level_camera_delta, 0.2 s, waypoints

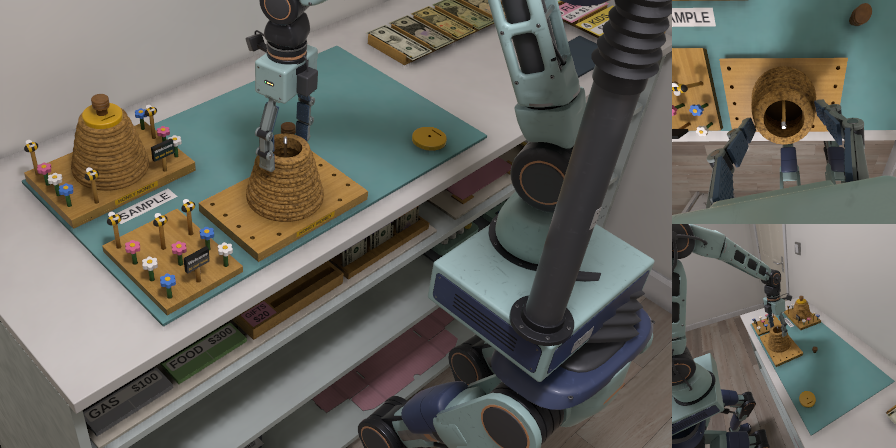R -42 876 1170, 0 100 0, 53 0 84, 96. Base. Camera 1021, 3 67 74, 100 -5 0

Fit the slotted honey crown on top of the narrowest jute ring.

R500484500500500500500 B500500500
